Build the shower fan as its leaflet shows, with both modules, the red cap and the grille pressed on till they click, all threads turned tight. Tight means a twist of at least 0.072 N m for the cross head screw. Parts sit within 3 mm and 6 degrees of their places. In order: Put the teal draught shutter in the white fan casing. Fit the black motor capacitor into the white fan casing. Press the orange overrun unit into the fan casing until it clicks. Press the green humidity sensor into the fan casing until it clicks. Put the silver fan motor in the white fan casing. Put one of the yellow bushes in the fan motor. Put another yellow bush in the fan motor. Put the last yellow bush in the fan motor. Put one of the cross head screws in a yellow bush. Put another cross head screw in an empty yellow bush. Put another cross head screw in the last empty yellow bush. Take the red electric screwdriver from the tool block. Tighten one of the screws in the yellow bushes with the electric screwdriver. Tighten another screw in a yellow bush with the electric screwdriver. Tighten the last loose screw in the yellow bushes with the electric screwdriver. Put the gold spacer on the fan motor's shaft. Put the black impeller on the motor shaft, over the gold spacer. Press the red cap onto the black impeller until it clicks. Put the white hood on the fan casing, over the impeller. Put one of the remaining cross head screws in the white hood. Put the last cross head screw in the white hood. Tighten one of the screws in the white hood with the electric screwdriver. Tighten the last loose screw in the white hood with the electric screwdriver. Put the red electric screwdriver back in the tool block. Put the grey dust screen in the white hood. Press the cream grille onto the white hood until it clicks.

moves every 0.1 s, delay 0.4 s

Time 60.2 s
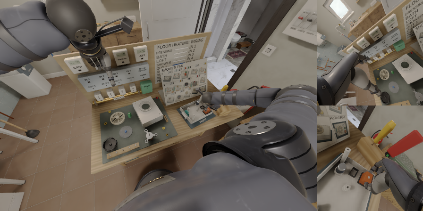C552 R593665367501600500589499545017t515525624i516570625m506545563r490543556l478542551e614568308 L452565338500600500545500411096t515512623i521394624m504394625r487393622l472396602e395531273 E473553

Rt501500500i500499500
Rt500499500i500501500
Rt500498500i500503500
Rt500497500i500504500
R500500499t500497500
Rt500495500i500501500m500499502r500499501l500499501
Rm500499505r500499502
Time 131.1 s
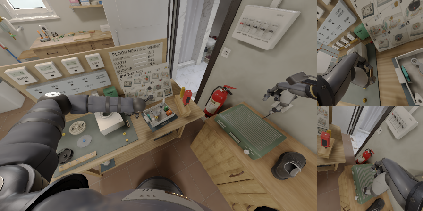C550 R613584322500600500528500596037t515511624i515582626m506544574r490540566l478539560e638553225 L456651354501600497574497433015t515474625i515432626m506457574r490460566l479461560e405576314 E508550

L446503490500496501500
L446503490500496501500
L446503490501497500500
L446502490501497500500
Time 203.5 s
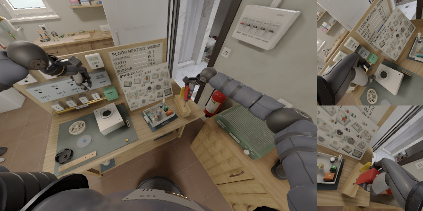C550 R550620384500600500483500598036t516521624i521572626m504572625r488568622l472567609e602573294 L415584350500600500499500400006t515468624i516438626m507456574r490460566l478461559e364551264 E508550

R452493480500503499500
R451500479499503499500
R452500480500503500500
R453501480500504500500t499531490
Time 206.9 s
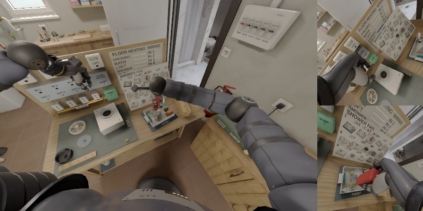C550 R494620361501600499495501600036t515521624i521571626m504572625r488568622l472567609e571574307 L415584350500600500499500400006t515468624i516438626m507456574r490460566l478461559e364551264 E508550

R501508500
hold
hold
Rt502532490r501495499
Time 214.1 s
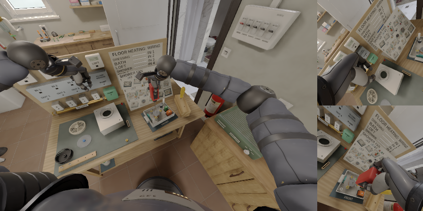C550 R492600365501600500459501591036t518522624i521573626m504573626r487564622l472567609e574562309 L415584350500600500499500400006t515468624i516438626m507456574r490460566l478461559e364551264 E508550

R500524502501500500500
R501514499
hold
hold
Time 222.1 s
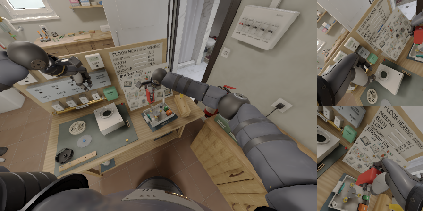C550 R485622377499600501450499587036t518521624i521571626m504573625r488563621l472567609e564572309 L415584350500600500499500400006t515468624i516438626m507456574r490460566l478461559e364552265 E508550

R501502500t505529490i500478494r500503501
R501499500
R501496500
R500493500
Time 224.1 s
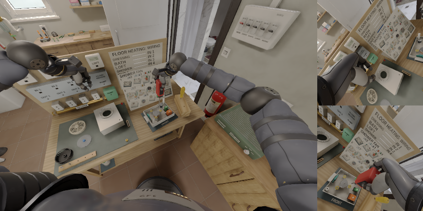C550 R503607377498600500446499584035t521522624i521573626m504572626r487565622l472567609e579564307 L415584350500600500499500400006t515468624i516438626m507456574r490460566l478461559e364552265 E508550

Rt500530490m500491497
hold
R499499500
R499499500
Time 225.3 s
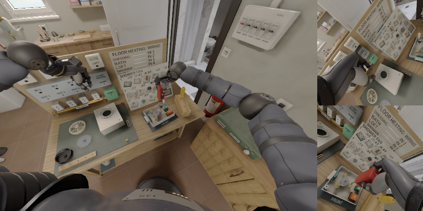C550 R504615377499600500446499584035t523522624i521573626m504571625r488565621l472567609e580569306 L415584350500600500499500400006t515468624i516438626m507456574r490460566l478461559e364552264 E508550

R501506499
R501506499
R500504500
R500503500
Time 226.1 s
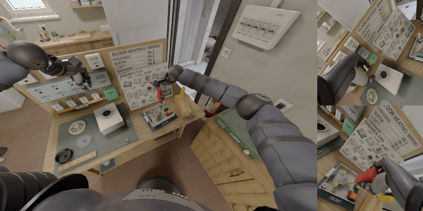C550 R504619377504600501446501584035t524522624i520573626m504571625r487564621l472567609e579570306 L415584350500600500499500400006t515468624i516438626m507456574r490460566l478461559e364551264 E508550

R501508500
hold
R501508500
hold
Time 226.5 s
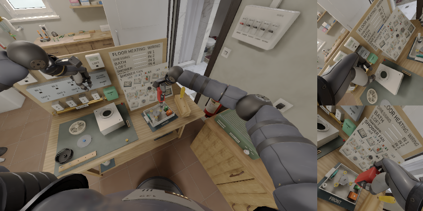C550 R504620378503600502446500584035t524522624i520573626m504571625r487564621l472567609e579571306 L415584350500600500499500400006t515468624i516438626m507456574r490460566l478461559e364552265 E508550

hold
hold
hold
hold
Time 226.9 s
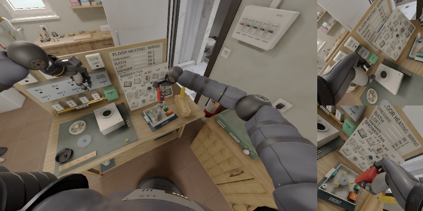C550 R504620378503600502446500584035t524522624i520573626m504571625r487564621l472567609e578571307 L415584350500600500499500400006t515468624i516438626m507456574r490460566l478461559e364552265 E508550

hold
hold
hold
R502508500
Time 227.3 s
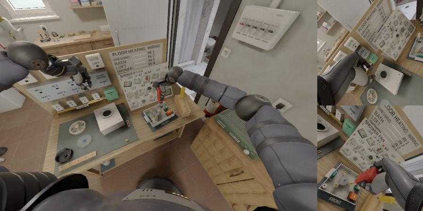C550 R504620378503600502446500584035t524522624i520573626m504571625r487564621l472567609e578571307 L415584350500600500499500400006t515468624i516438626m507456574r490460566l478461559e364552265 E508550

hold
hold
hold
hold
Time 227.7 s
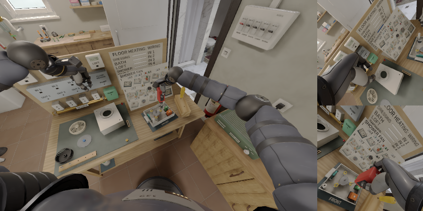C550 R504621378503600502446500584035t524522624i520573626m504571625r487564621l472567609e578572307 L415584350500600500499500400006t515468624i516438626m507456574r490460566l478461559e364552265 E508550

hold
hold
hold
hold
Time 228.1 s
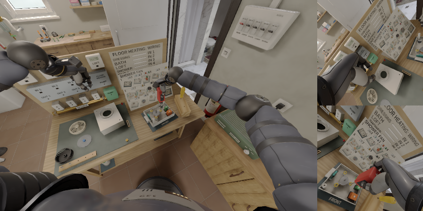C550 R504621378503600502446500584035t524522624i520573626m504571625r487564621l472567609e578572307 L415584350500600500499500400006t515468624i516438626m507456574r490460566l478461559e364552265 E508550

hold
R501508499
hold
hold
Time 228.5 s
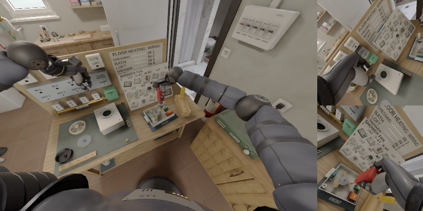C550 R504621378503600502446500584035t524522624i520573626m504571625r487564621l472567609e578572307 L415584350500600500499500400006t515468624i516438626m507456574r490460566l478461559e364552265 E508550

hold
hold
hold
hold
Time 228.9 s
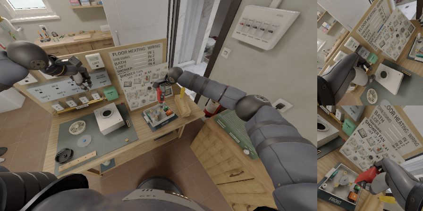C550 R504621378503600502446500584035t524522624i520573626m504571625r487564621l472567609e578572307 L415584350500600500499500400006t515468624i516438626m507456574r490460566l478461559e364552265 E508550

hold
hold
R502507500
hold
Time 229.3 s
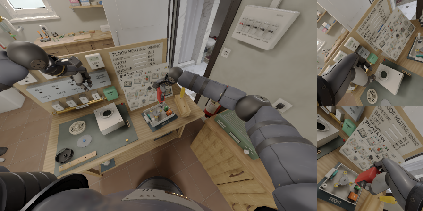C550 R504621378503600502446500584035t524522624i520573626m504571625r487564621l472567609e578572307 L415584350500600500499500400006t515468624i516438626m507456574r490460566l478461559e364552265 E508550

hold
hold
hold
R501507500
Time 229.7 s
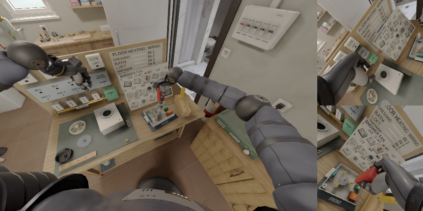C550 R504621378503600502446500584035t524522624i520573626m504571625r487564621l472567609e578572307 L415584350500600500499500400006t515468624i516438626m507456574r490460566l478461559e364552265 E508550

hold
hold
hold
hold
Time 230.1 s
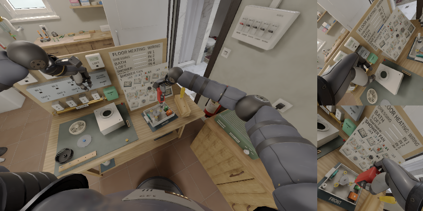C550 R504621378503600502446500584035t524522624i520573626m504571625r487564621l472567609e578572306 L415584350500600500499500400006t515468624i516438626m507456574r490460566l478461559e364552265 E508550

hold
R502507499
Rt501530491m500492498
hold
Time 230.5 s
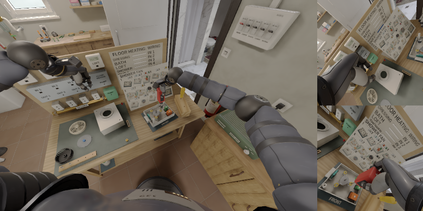C550 R504621378503600502446500584035t524522624i520573626m504571625r487564621l472567609e578572306 L415584350500600500499500400006t515468624i516438626m507456574r490460566l478461559e364552265 E508550

Rt506530490m500489497
Rt510531490
Rt514532489i499482495
Rt517533489
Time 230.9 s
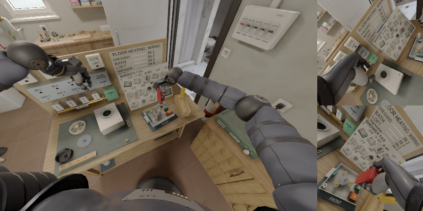C550 R504621378503600502445500584036t518522624i521573626m504573626r487564621l472567609e579572306 L415584350500600500499500400006t515468624i516438626m507456574r490460566l478461559e364552265 E508550

hold
hold
hold
Rt517533488r500499500
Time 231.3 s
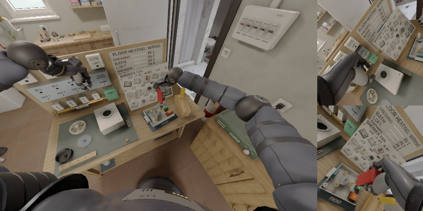C550 R503621377503600502444500583037t512521624i522571625m505574626r487564621l472567609e579572307 L415584350500600500499500400006t515468624i516438626m507456574r490460566l478461559e364552265 E508550

hold
hold
hold
R502507501
hold
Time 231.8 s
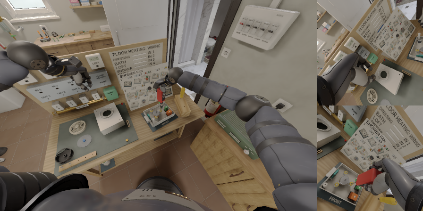C550 R504621378503600502444500583037t513521624i522571625m505574626r487564621l472567609e579572306 L415584350500600500499500400006t515468624i516438626m507456574r490460566l478461559e364552265 E508550

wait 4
R502507501500496500500i497482495m498487497 L503501499500501500500t499505500i499495500
R502507501500488500500 L506505496500502500500
R502507500499485500500 L510519492500504500500t500504500
R502507500499484499500t514532489m500489497r500502500 L514534489500506500500
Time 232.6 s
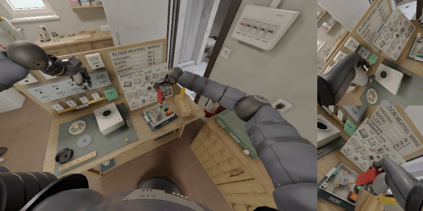C550 R504622378503600502444500583037t514521624i522571625m505574626r487564621l472567609e579572306 L415584350500600500499500400006t515468624i516438626m507456574r490460566l478461559e364552265 E508550

R501507500499484499500e498501500 L516543487500507500500
R500507500499485500500e496502501 L516546486499507500500
R500507500500491500500e498502500 L517546486500508499500
R501506500t505530490m500492498r500501500 L517546486500508499500
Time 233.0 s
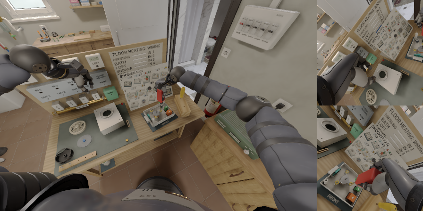C550 R504622378502600503431499573036t519522624i520572626m502573626r487562621l472567609e579573306 L418587348500600500496500400013t515473624i515434626m507456574r490460566l478461559e364552264 E508550

R501503500499500499500m500494498r501497499 L517545485500507500500
R501499500 L517545485500507500500
R501496500 L518546485500507500500
R501494500 L518546485500507500500
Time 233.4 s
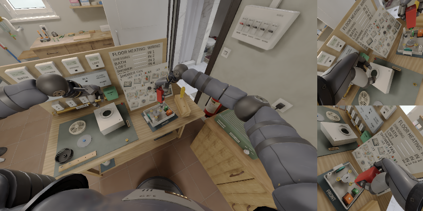C550 R504622378502600504417499556034t527523624i519573626m502570625r487564621l472567609e578572306 L425606342500600500485500401014t515473624i515433626m507456574r490460566l478461559e363554261 E508550

R501490500 L518545484500508500500e504507519
R500486500 L517544484500508500500e507509521
R500477499t502529490m501493498 L517543484501507500500e508511523
R502466498t491529490i501479495m502491497 L517544482500507500500
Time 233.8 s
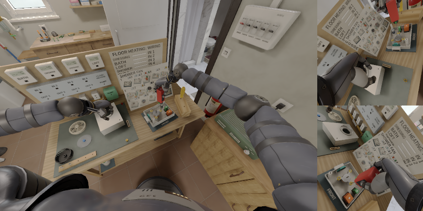C550 R504621377503600503417501556034t527523624i519574626m502571625r488563621l472567609e578572306 L432626335500600500474500403014t515473624i515433626m507456574r490460566l478461559e364556264 E508550

R508455494 L516541483500507500500
R518464487 L514538484500506500500
R524472487499504500500t494528490 L511530490501505500500
R528482487499509500500 L508521494
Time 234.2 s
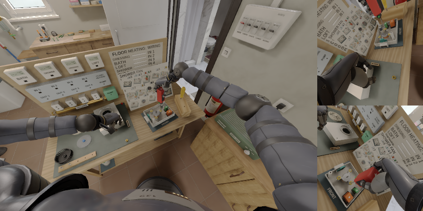C550 R504619377503600502417501556034t529524624i519574626m502571626r488563621l472567609e579570305 L440646328500600499464499407014t515473624i515433626m507456574r490460566l478461559e367560272 E508550

R530490485499513500500t498530490i500481495 L504510497500501500500
R530492484500515501500e531493485 L501502498500501500500
R536493480500515501500e535494480 L500499499
R542492477499515500500t499530490e538495475
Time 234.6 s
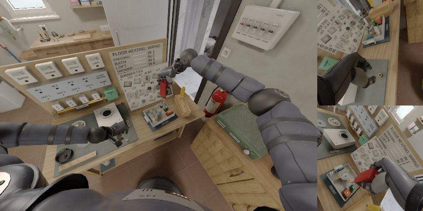C550 R511602374502600503419500558035t524523624i520573626m503572625r488564621l472567609e587564305 L446662323499600500455500411014t515473624i515433626m507456574r490460566l478461559e372568281 E508550

R546492476499515500500e538494472
R547491477499515500500t500530490e537493469
R547491476499515500500
R545491476499515500500
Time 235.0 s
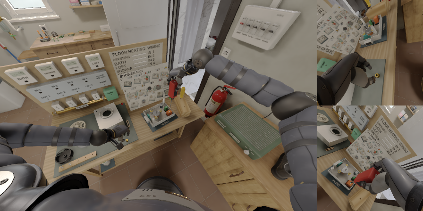C550 R524599367502600503433499574035t525523624i520573626m503572625r488563621l472567609e601562297 L447665322500600500454500411014t515473624i515433626m507456574r490460566l478461559e372570282 E508550

R545491476500515500500
R546491477500515500500
R546491477499515501500t499529490i500480495r500499500
R546491476499515501500
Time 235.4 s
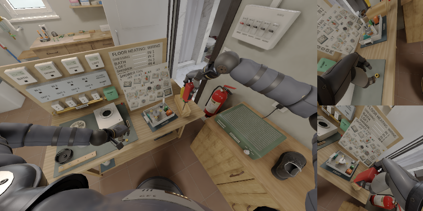C550 R544595357502600502451499587034t527523624i520573626m503571625r488563621l472567609e617559284 L447665322500600500454499411014t515473624i515433626m507456574r490460566l478461559e372569281 E508550

R546491476499515500500e519491460
R545491476499515500500m500492498r500501500
R545490477500515500500
R545491477500515500500
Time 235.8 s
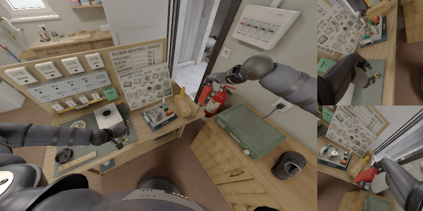C550 R564592347501600501472499596034t528523624i520573626m503571625r488562620l472567609e628558268 L447665322500600500454500411014t515473624i515433626m507456574r490460566l478461559e372570282 E508550

R546491476499515500500r500499500
R545491476499515501500
R543491478499514500500
R539492480499513500500
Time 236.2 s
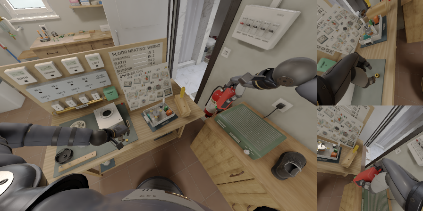C550 R584588336501600501495499600033t529524624i519573626m503570625r488562621l472567609e635555250 L447665322500600500454500411014t515473624i515433626m507456574r490460566l478461559e372569282 E508550

R530493485500510500500t498529491r500501500
R521496489500507500500
R511497495500504500500
Rt497528491r500499500
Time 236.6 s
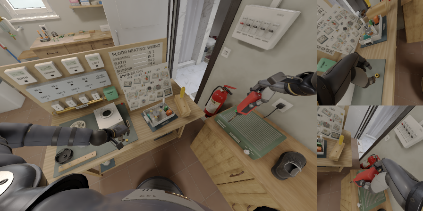C550 R603585326500600500517500599033t529524624i519573626m503570625r488562621l472567609e638553233 L447664322499600500454500411014t515473624i515433626m507456574r490460566l478461559e372569282 E508550

R499499500
hold
L499501499
Rr500501500 L498504498
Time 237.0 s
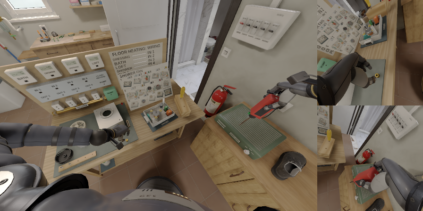C550 R613583321500600500528500596033t530524624i519574626m503570625r488563621l472567609e638552225 L447664322499600500454500411014t515473624i515433626m507456574r490460566l478461559e372569282 E508550

L497509498500499499500
L498515498
L499519499
Rr500499500 L500517500
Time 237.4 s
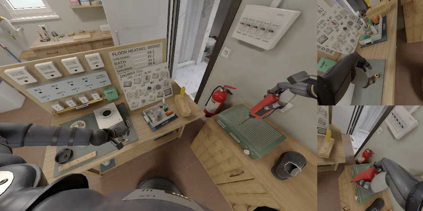C550 R613583321500600500529500596033t531524624i519574626m503570625r488562621l472567609e638552225 L447665322499600500454500411014t515473624i515433626m507456574r490460566l478461559e372569282 E508550

L500513500
L500507500
hold
hold
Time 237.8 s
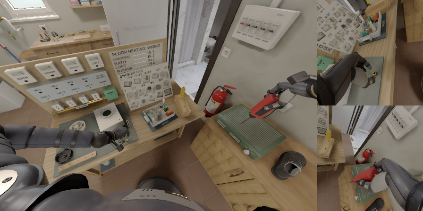C550 R613583321500600500528500596033t531524624i519574626m503570625r488563621l472567609e638552225 L446671321500600500454500411014t515473624i515433626m507456574r490460566l478461559e373573282 E508550

Lt500496500i501505500
Lt500495500i501506500
Li501506500
Lt500496500i500506500
Lt500497500i500506500
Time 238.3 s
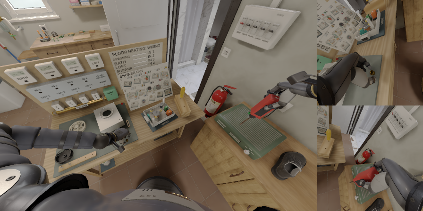C550 R613583321500600500528500596033t531524624i519574626m503570625r488562621l472567609e638552225 L446674321500600500454500411014t515473624i515433626m507456574r490460566l478461559e374575283 E508550

Lt500499500i500503499
Lt500496499i501505498m500500499r500500499l501500499
Lm500500497r500500497l501499498
Lt500493499i501506499l501500497
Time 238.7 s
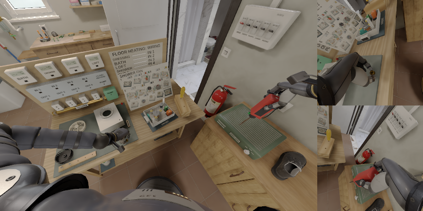C550 R613583321500600500528500596033t531524624i519574626m503570625r488562621l472567609e638552225 L446674321500600500454500411006t515469624i516440626m507456574r490460566l478461559e374575283 E508550

Lm500500497r500500497l500500498
hold
Lt501495498i501506498m500500498r499499498l500499499
hold
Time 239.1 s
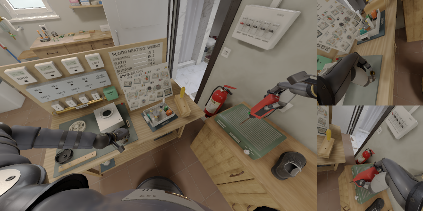C550 R613583321500600500528500596033t531524624i519574626m503570625r488562621l472567609e638552225 L446674321500600500454500411005t515469625i516441626m507456573r490460565l479461558e374575283 E508550

Rt495525492i501480495m501494498r500501500
Rt495522494i501482496m501495498
Rt495519495i501484496
Rt495517495i500485496m501496498
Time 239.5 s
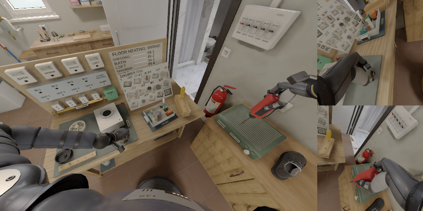C550 R613583321500600500528500596033t531524624i519574626m503570625r488562621l472567609e638552225 L446674321500600500454500411005t515468625i516442626m507456569r490459561l479460556e374575283 E508550

Rt496517496i500486497
Rt496516496i500487497
Rt496515497m500496499
Ri501488498
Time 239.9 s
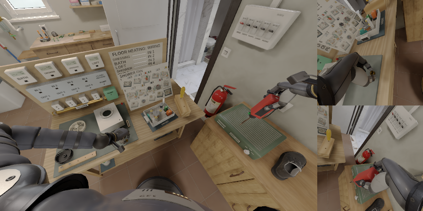C550 R613583321500600500528500596034t529523624i520574626m503570625r488563621l472567609e638552225 L446674321500600500454500411005t515469624i516442626m507456569r490459561l479460555e374575283 E508550

hold
Rm500497499
hold
hold
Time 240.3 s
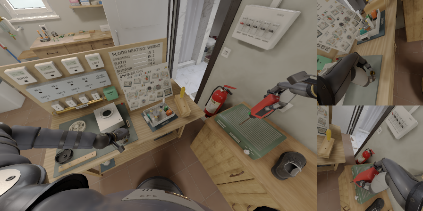C550 R613583321500600500528500596035t528522624i519573626m503571625r487563621l472567609e638552225 L446674321500600500454500411005t515469624i516442626m507456569r490459561l479460555e374575283 E508550

hold
hold
R499498499
hold
hold
